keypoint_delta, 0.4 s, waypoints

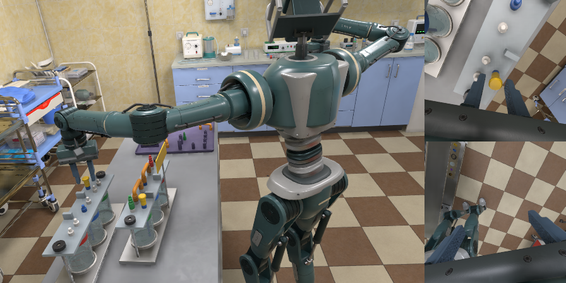R 452 391 1426, 0 100 0, 83 0 55, 110. L -437 544 837, -1 100 1, -96 0 -27, 34. Base. Camera 731, -3 46 89, 100 5 0

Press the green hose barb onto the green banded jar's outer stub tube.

R500500500 L505476511502500500502499500
